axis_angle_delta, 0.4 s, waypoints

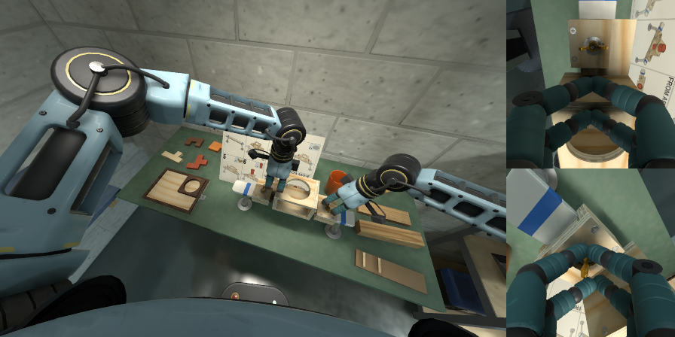R 398 -216 192, 7 30 -95, -58 79 21, 0, tips 19 -9 131, 19 3 129, -19 10 131, -19 -2 126. L 433 -35 242, 0 0 -100, 98 -22 0, 0, tips 19 5 128, 19 -4 126, -19 -5 125, -19 5 125. Base. Camera 129 6 697, 62 7 -78, 11 -99 0

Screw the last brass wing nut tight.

right position: 0.0 0.0 -0.1; rotation: 0.03 0.45 -0.89 1.1; gripper: 1.0; thumb: 0.0 0.2 -0.1; index: 0.0 1.6 0.5; middle: 0.0 -0.3 -0.1; ring: 0.0 -0.7 0.4
left position: 0.0 0.0 -0.1; rotation: -0.28 -0.89 -0.37 0.2; gripper: 0.4; thumb: 0.0 0.4 0.2; index: 0.0 -0.6 0.3; middle: 0.0 -0.7 0.4; ring: 0.0 0.7 0.4
base: 0.0 0.0 0.0
